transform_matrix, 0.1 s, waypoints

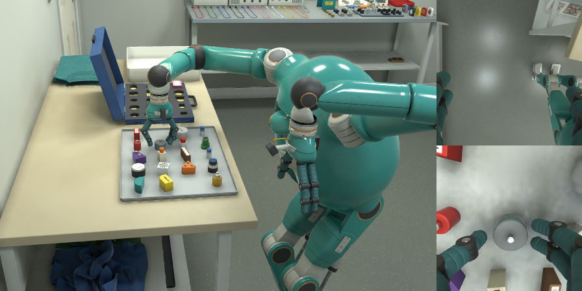R 505 -225 34, 0 0 -100, -99 -11 0, 50, tips 0 -34 146, 12 33 147, -12 32 147. L 325 425 212, 1 0 -100, 0 -100 0, 126, tips 0 75 145, 12 -74 147, -12 -74 147. Base. Camera 812 1285 827, -29 -84 -46, -95 31 4
right matrix: 0.111 -0.994 0.003 0.505 -0.994 -0.111 -0.004 -0.225 0.004 -0.002 -1.000 0.034; gripper: 0.050; thumb: 0.000 -0.034 0.146; index: 0.012 0.033 0.147; middle: -0.012 0.032 0.147
left matrix: 1.000 0.002 0.008 0.325 0.002 -1.000 0.001 0.425 0.008 -0.001 -1.000 0.212; gripper: 0.126; thumb: 0.000 0.075 0.145; index: 0.012 -0.074 0.147; middle: -0.012 -0.074 0.147
base: 0.000 0.000 0.000

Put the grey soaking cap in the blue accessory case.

right gripper: 0.044; thumb: 0.000 -0.029 0.146; index: 0.012 0.028 0.147; middle: -0.012 0.028 0.147
left matrix: 1.000 0.001 0.000 0.325 0.001 -1.000 -0.001 0.425 0.000 0.001 -1.000 0.211
base: 0.000 0.001 0.000
